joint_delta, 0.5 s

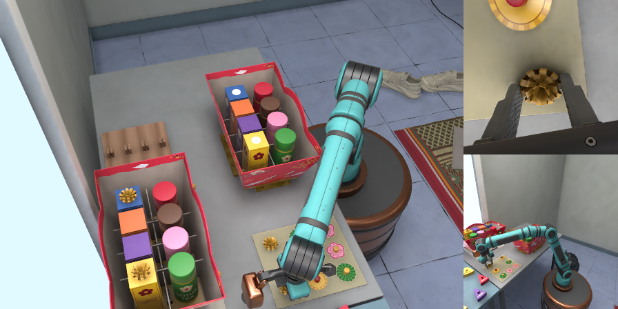R joints -32 21 80 -5 85 53, 730 403 12, -5 -14 -99, 34 93 -15, 42. Base. Camera 1160 734 1188, -38 -51 -77, -81 59 1

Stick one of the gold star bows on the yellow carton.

R511471446496584481479 B500500500
